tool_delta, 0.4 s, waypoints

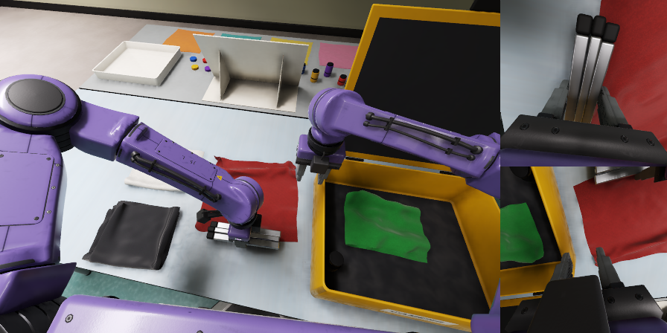R 152 472 307, 1 100 0, -98 1 18, 42. L -19 605 203, 0 100 0, 15 0 99, 48. Base. Head 6 54. Camera 643, 0 81 58, 100 0 0

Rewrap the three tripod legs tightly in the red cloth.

L501570504500500497481 B500500500
